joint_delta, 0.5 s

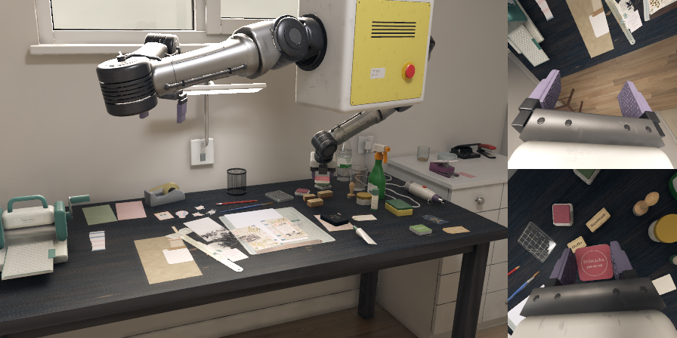R joints 48 46 -98 99 18 -75 -59, 453 -313 120, 41 -38 -83, -68 -74 0, 55. L joints -18 77 22 137 -100 96 -6, 319 407 442, 9 0 -100, -74 -67 -7, 94. Torso joints 525. Base. Camera -870 953 670, 78 -56 -28, -58 -82 1

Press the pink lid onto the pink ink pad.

R525368527239584562467490 L500500501500501500500500 B500500500
